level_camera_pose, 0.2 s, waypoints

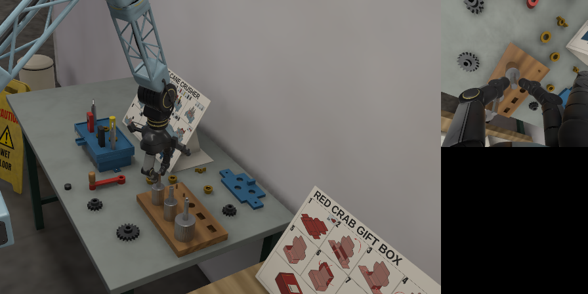R -109 833 1188, 4 100 7, 46 -8 89, 17, tips 0 -22 176, 30 122 159, 0 18 178, -30 124 157. Base. Camera 973, 5 52 85, 100 -10 0
R473708547504600507546492589017t500500500i500500500m500500500r500500500 B500500500

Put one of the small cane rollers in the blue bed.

R473708547504600507546493589008t500505500i500503498m500495500
